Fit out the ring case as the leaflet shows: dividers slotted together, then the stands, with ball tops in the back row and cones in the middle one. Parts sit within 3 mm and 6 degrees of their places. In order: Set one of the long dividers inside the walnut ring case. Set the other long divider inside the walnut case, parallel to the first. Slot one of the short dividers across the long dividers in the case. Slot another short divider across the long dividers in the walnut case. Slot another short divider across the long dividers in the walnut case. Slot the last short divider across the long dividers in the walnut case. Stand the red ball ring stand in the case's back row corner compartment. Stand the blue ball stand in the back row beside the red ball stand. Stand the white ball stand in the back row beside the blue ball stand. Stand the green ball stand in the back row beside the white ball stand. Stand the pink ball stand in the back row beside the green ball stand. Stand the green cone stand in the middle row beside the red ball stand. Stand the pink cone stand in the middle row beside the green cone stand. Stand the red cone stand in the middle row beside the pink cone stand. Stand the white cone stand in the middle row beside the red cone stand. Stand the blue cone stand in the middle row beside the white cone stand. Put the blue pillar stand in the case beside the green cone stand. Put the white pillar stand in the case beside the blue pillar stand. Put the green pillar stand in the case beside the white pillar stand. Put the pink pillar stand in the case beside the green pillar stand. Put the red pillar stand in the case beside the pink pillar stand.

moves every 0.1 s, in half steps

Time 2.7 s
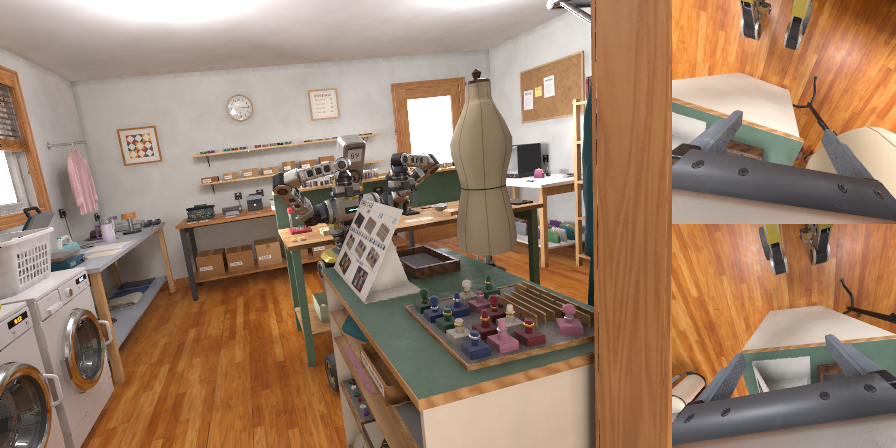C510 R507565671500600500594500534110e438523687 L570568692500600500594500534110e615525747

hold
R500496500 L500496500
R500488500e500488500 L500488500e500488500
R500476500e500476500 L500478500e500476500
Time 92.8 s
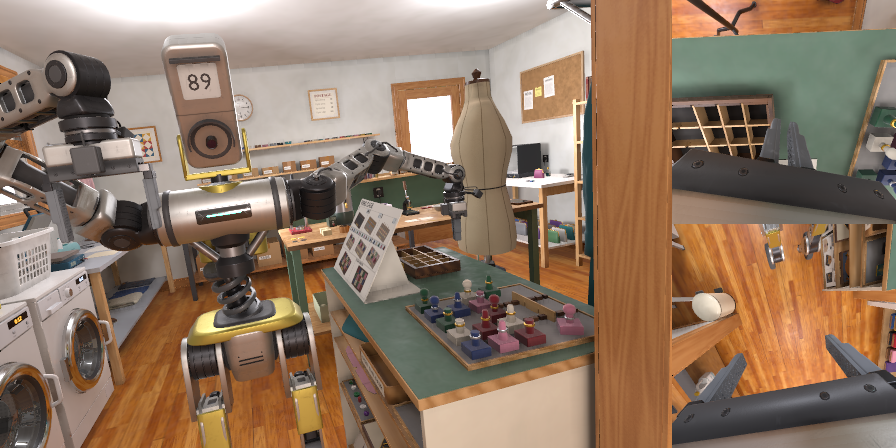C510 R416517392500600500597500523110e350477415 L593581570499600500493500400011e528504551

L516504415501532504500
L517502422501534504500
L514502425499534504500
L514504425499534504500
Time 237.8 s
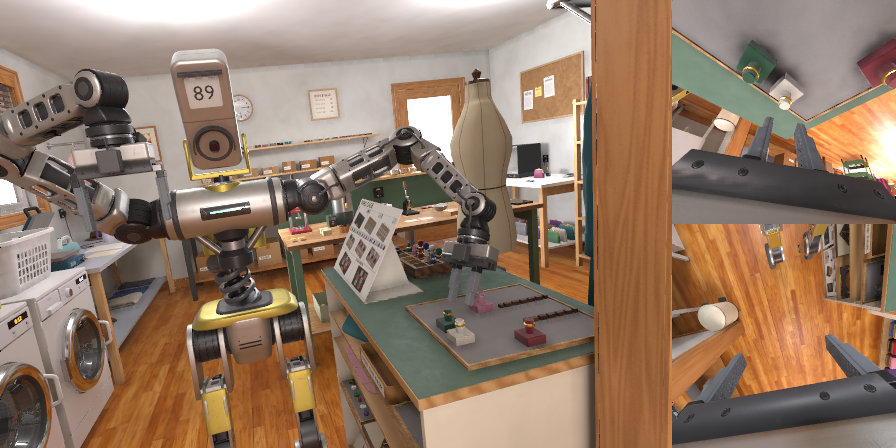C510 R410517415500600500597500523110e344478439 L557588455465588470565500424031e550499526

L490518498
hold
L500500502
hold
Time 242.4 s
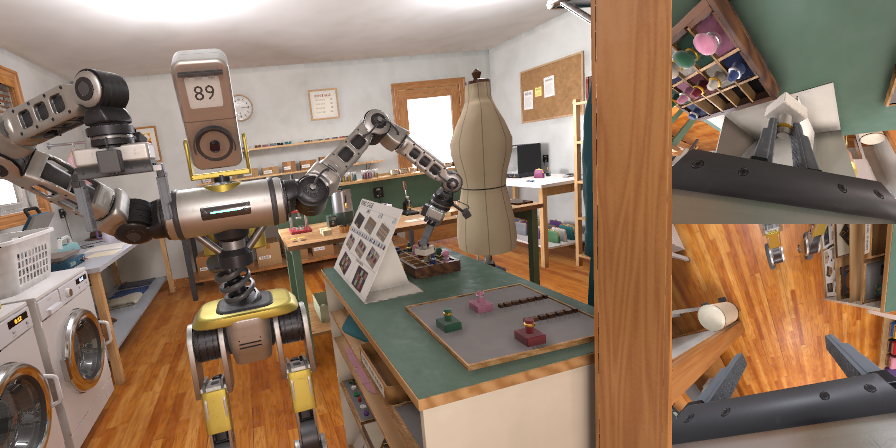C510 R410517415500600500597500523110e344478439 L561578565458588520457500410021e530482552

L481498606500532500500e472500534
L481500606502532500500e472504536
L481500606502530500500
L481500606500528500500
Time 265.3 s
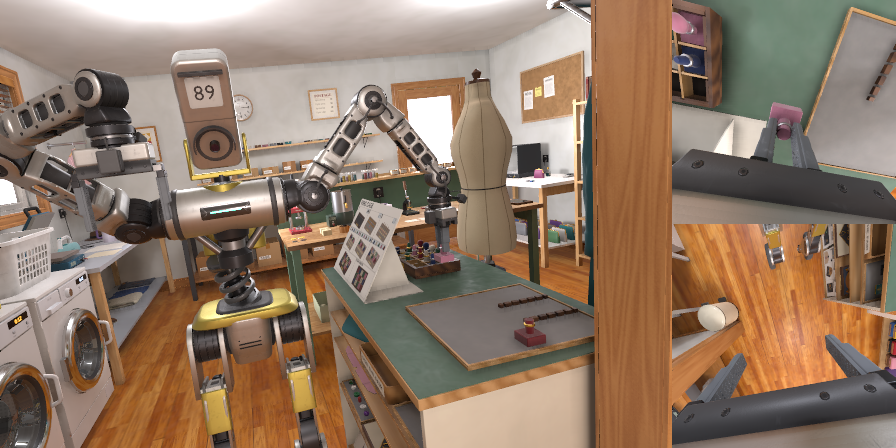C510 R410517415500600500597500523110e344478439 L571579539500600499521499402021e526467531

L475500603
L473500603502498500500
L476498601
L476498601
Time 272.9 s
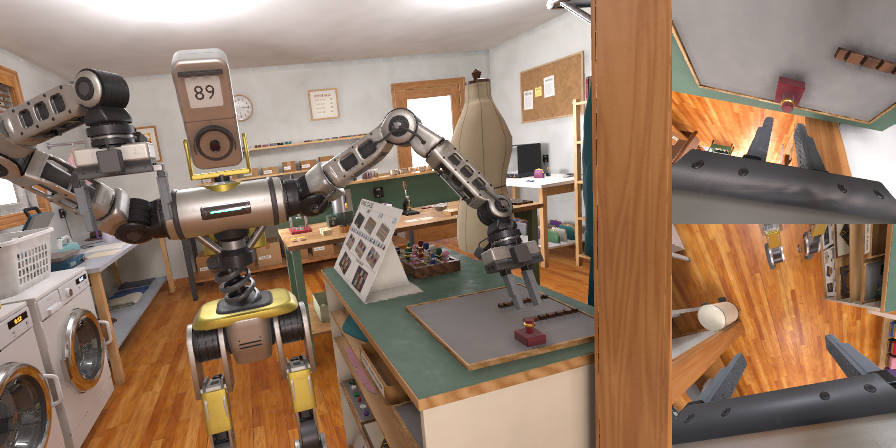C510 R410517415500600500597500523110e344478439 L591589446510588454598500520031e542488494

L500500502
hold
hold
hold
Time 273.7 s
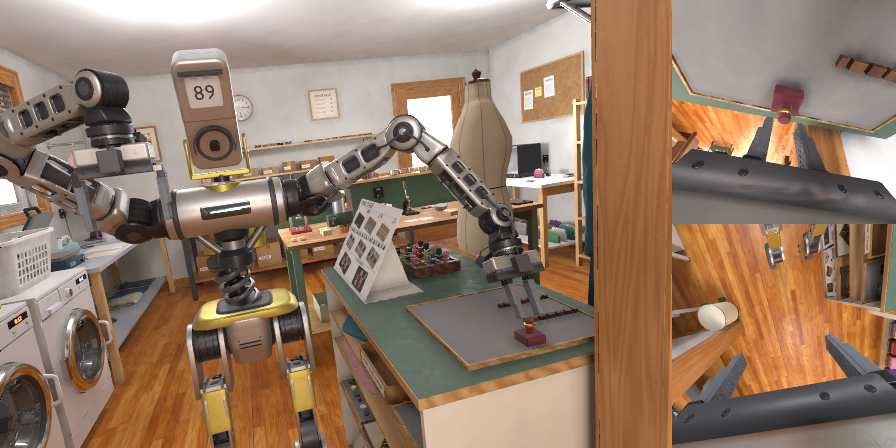C510 R410517415500600500597500523110e344478439 L591596446509588454598500520031e544492495

L500536500
L498522500
L500510500
hold
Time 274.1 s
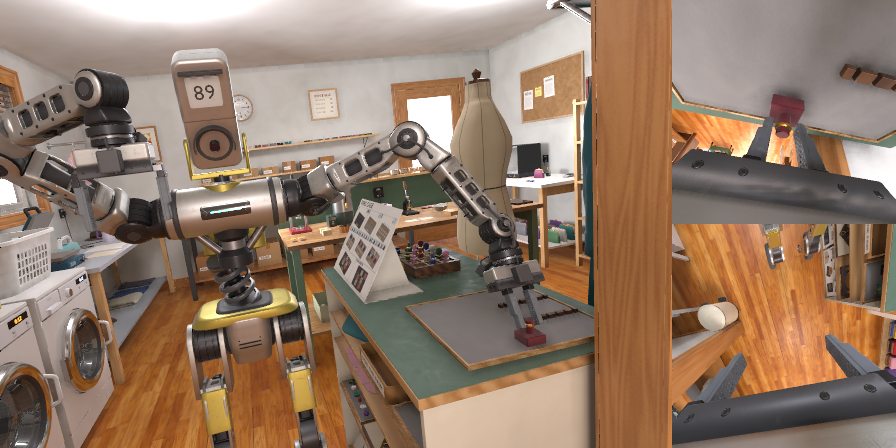C510 R410517415500600500597500523110e344478439 L591601446510588454598500520031e546496495

L500500500
hold
L500500500500500500470
hold
hold
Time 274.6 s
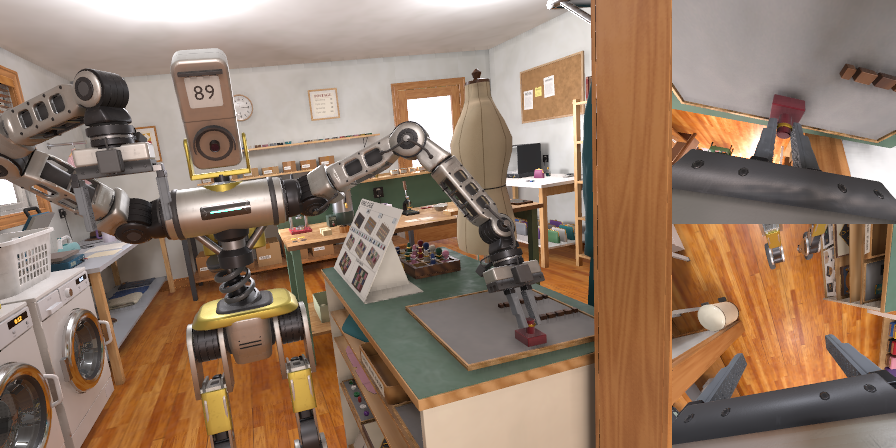C510 R410517415500600500597500523110e344478439 L591601446510588454598500520020e547496495

hold
L500496500
L500478500
L498456502
L497430506e471448493
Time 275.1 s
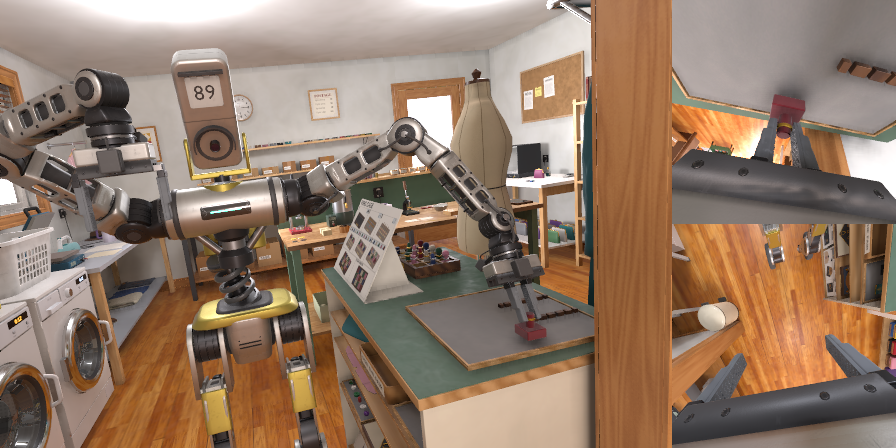C510 R410517415500600500597500523110e344478439 L591596446510588454598500520020e545493495

L495414515
L489422543500506502500
L484444574500512500500
L480470590500522500500
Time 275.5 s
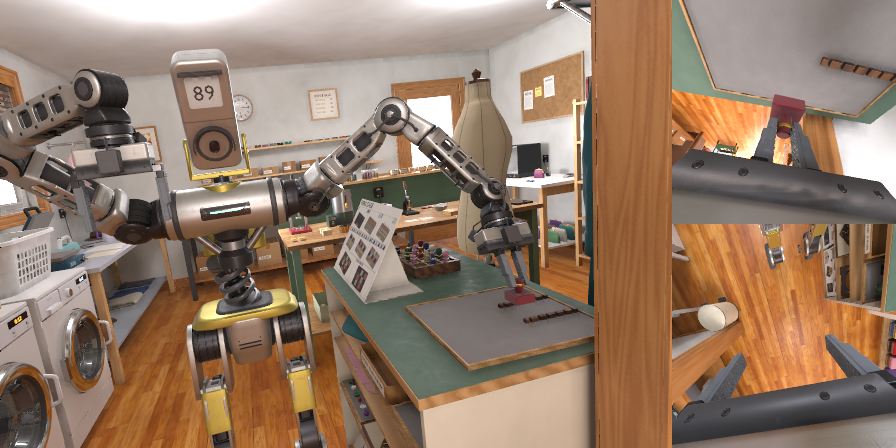C510 R410517415500600500597500523110e344478439 L589579456508588453599499515020e538479501

L475490595502530500500
L475500593502534502500
L475502591500538502500
L475504591500538500500
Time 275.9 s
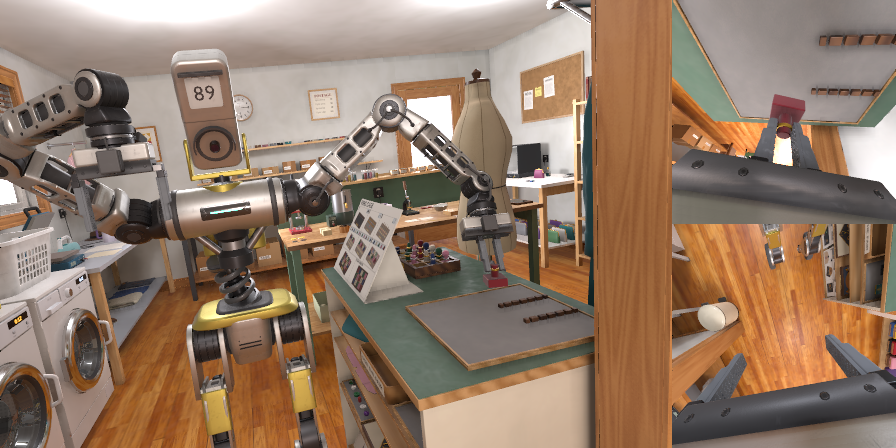C510 R410517415500600500597500523110e344478439 L584578476495588453600500490020e538477516

L476502589502536500500
L476502589502536500500e499502530
L478502590500538500500
L478502590500538500500
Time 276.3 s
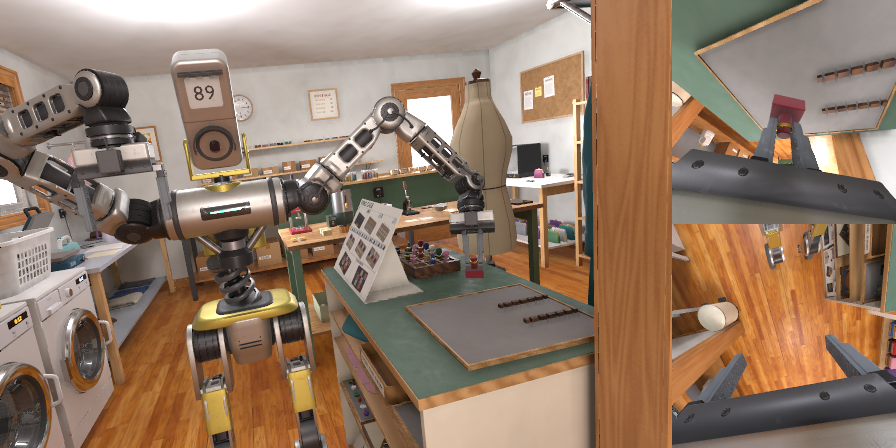C510 R410517415500600500597500523110e344478439 L579578496483588456593500463020e538478524

L477500592502536500500
L475500591502536500500
L478500590500536500500
L478502590500536500500
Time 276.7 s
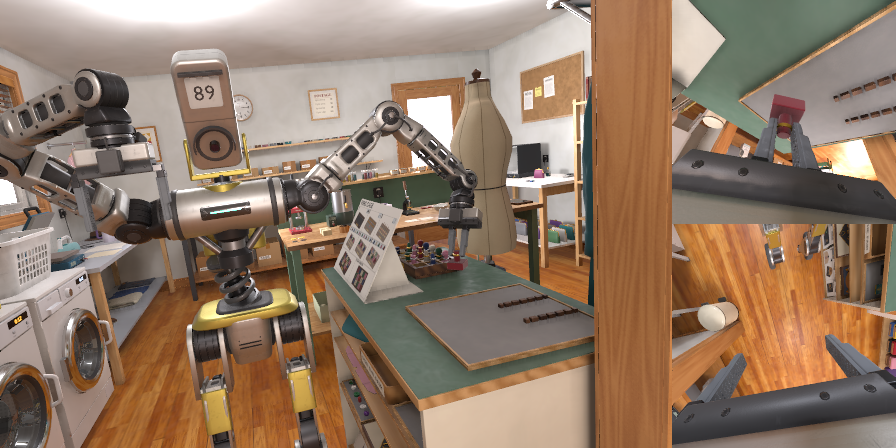C510 R410517415500600500597500523110e344478439 L574578517471588463579500439020e538479531

L477502592502536500500
L477500592502536500500
L477500592500536500500
L479500592500536500500
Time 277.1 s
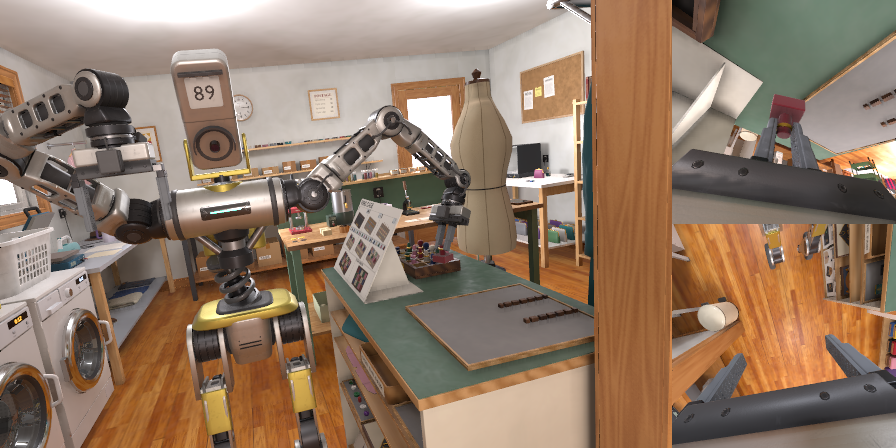C510 R410517415500600500597500523110e344478439 L569578537462588472559500419020e538482537

L479500592502538500500
L479500594502538500500
L479502596500534500500
L478506600500528500500
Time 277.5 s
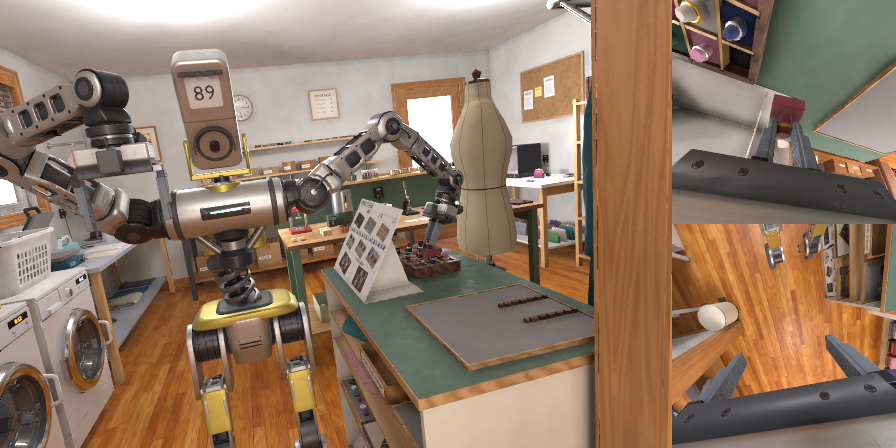C510 R410517415500600500597500523110e344478439 L564578558456588484534500406020e538485542

L478512600502524500500
L482532588502514498500
L485552568
L492554539500502500500
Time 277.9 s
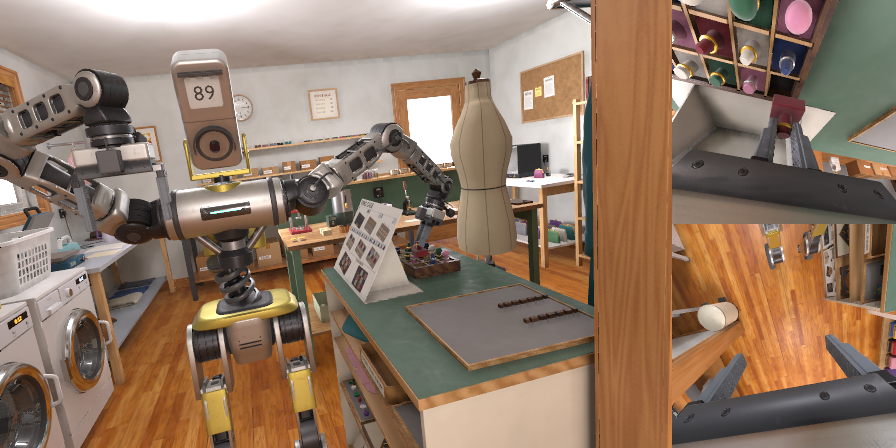C510 R410517415500600500597500523110e344478439 L560585578455588489524500403020e539493549

L498544514
L500524502
hold
L500500498
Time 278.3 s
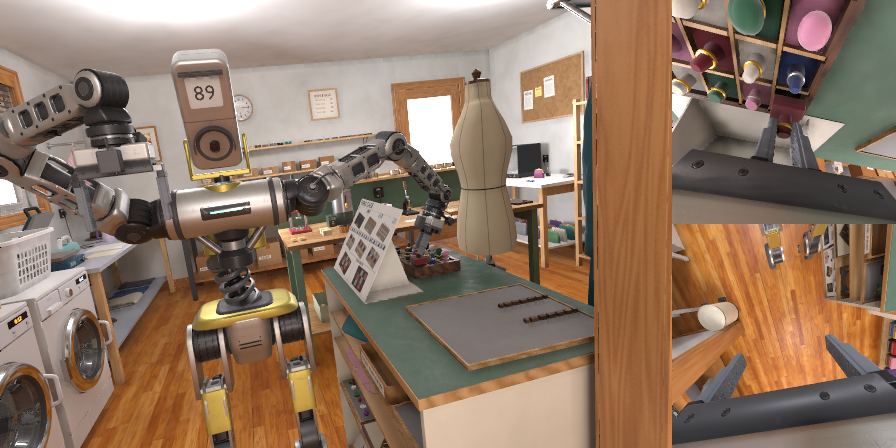C510 R410517415500600500597500523110e344478439 L560591580454588489523500403020e541497550

hold
hold
L502502500499500508500
L502502502497500516500
L502502502495502521500
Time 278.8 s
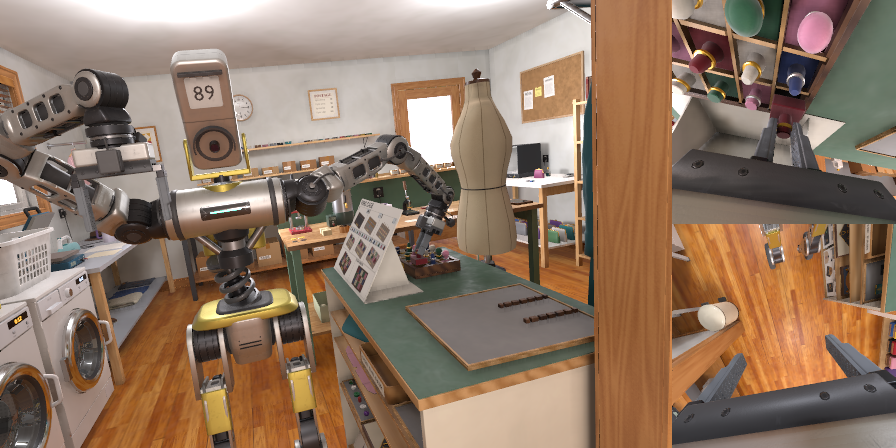C510 R410517415500600500597500523110e344478439 L560591580449585488523500403020e543501550

L504498501494504523500
L505496497495504519500e501544518
L502500498498502514500e481530542
L499502504
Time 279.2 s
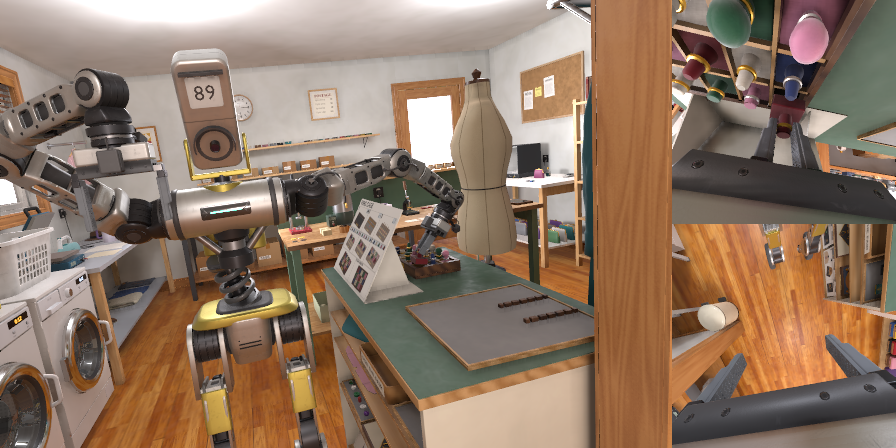C510 R410517415500600500597500523110e344478439 L561591579437577487520500402020e543511554

Le492506515
hold
hold
hold
hold
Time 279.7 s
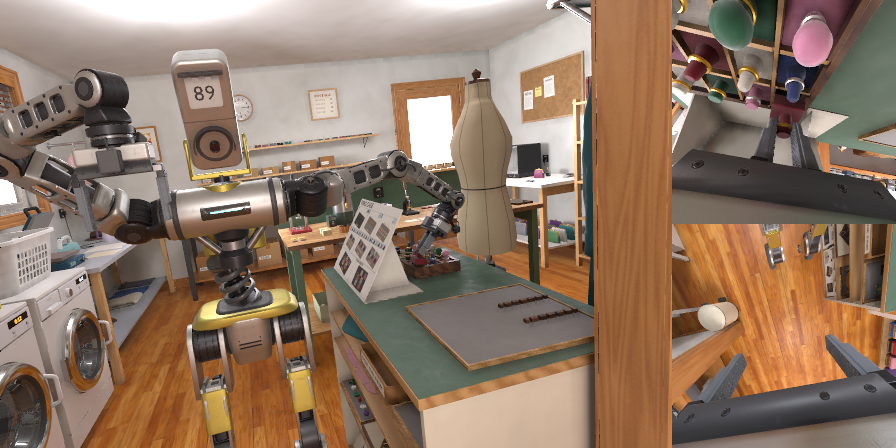C510 R410517415500600500597500523110e344478439 L561591580437576487520500402020e542512556

L498500500501498492500
L496502499502496486500
L498502500502496488500
L500504500
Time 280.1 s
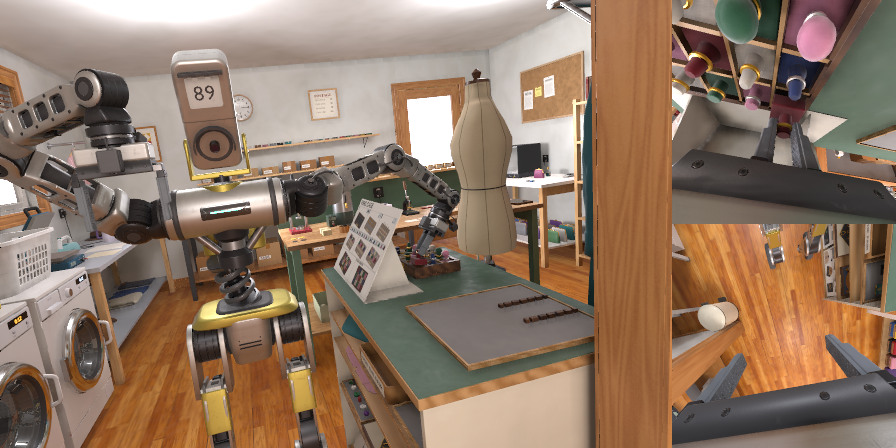C510 R410517415500600500597500523110e344478439 L560591580443581487523500403020e540507557

L502508500
L502510500
L500510500
L500512500
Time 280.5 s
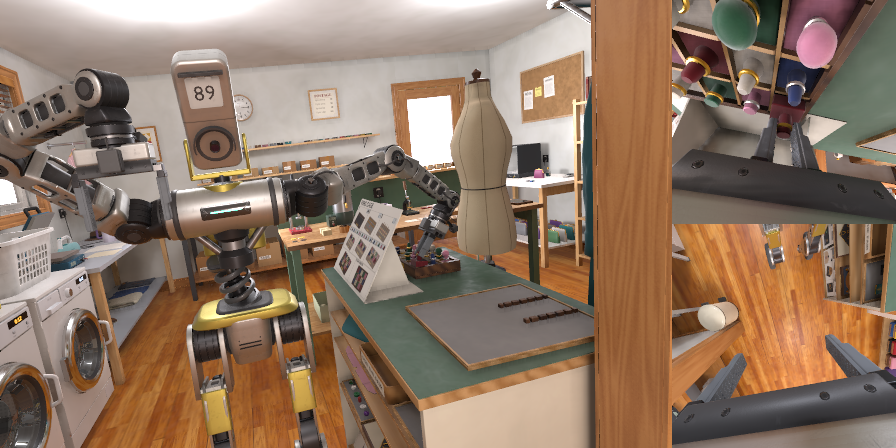C510 R410517415500600500597500523110e344478439 L560593580443581487523500403020e540508557

L500512500
L500500500
hold
L496498499
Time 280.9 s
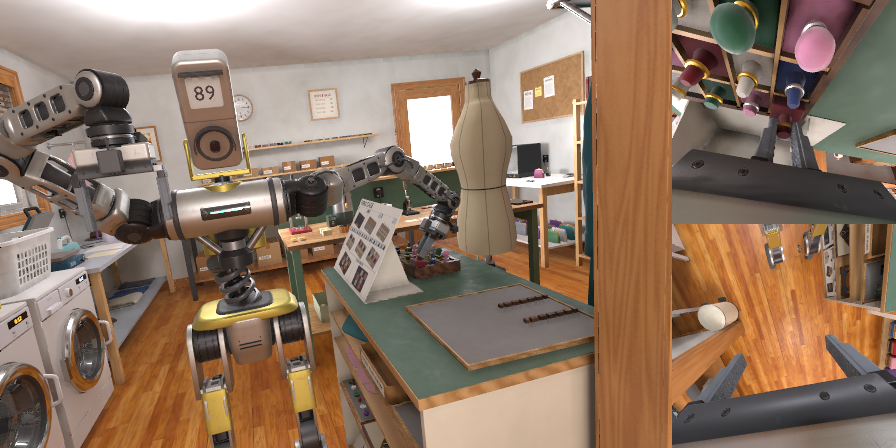C510 R410517415500600500597500523110e344478439 L561593580443581487523500403020e540509557

hold
hold
hold
L500494500
L500486500
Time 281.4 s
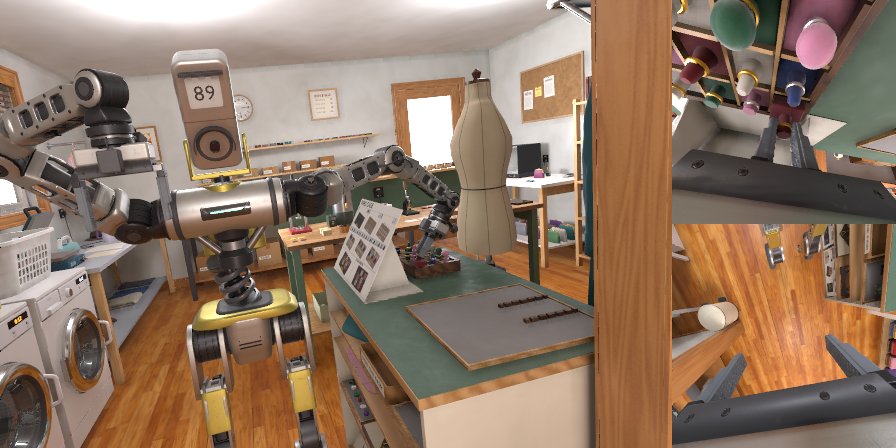C510 R410517415500600500597500523110e344478439 L560593580443581487523500403020e540508557

L500484500
L500488500
L500494500
hold
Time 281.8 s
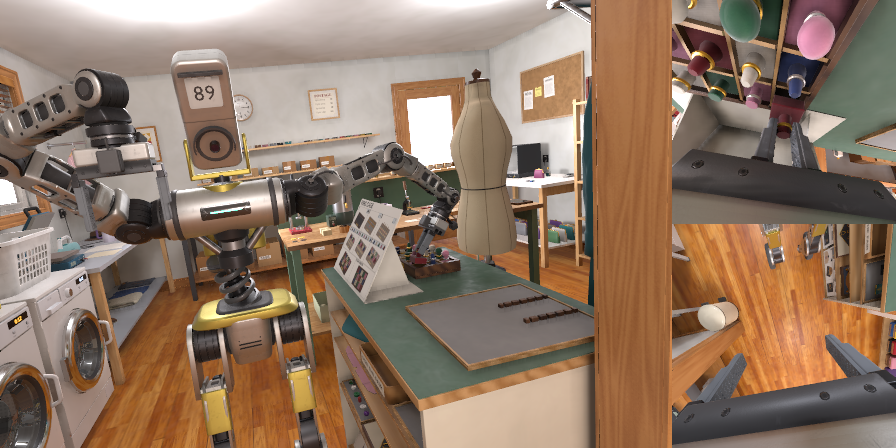C510 R410517415500600500597500523110e344478439 L560590580443581487523500403020e540506557

L500498500
hold
hold
hold
L500502500501500492500
